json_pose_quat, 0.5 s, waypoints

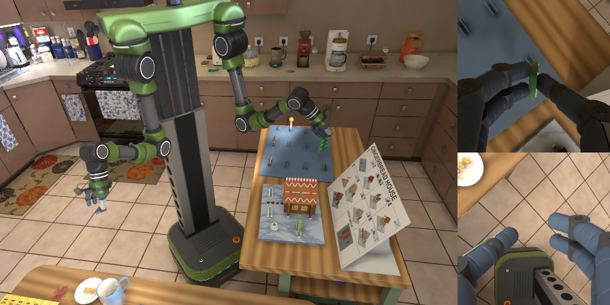R 230 -545 160, -28 -35 -89, -93 -12 34, 29, tips 0 -24 146, 12 22 147, -12 23 147. L 503 414 238, -6 54 -84, 100 4 -4, 3, tips 0 10 146, 12 -10 146, -12 -10 147. Base. Camera 1206 -518 942, -70 43 -57, 56 83 -6
{"right": {"position": [0.230, -0.545, 0.160], "rotation": [0.233, 0.750, -0.619, 0.005], "gripper": 0.029, "thumb": [0.000, -0.024, 0.146], "index": [0.012, 0.022, 0.147], "middle": [-0.012, 0.023, 0.147]}, "left": {"position": [0.503, 0.414, 0.238], "rotation": [0.216, -0.668, -0.689, -0.180], "gripper": 0.003, "thumb": [0.000, 0.010, 0.146], "index": [0.012, -0.010, 0.146], "middle": [-0.012, -0.010, 0.147]}, "base": [0.000, 0.000, 0.000]}

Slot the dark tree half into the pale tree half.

{"left": {"position": [0.622, 0.233, 0.280], "rotation": [0.167, -0.796, -0.534, -0.231], "gripper": 0.000, "thumb": [0.000, 0.002, 0.143], "index": [0.012, -0.004, 0.144], "middle": [-0.012, -0.003, 0.144]}}
